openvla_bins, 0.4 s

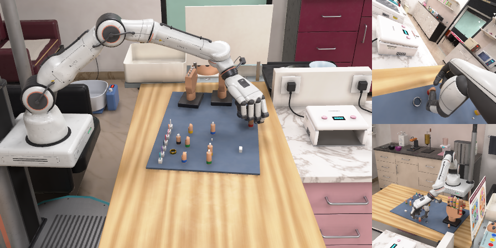R 253 -5 1582, 10 90 43, 64 27 -72, 10, tips 25 44 154, 25 88 157, 9 62 105, -14 57 93, -30 56 85. Base. Camera 823, -2 -86 -50

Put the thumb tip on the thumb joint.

128 128 128 128 128 128 3 128 131 128 129 123 128 128 128 128 128 128 128 128 128 128 128 128 128
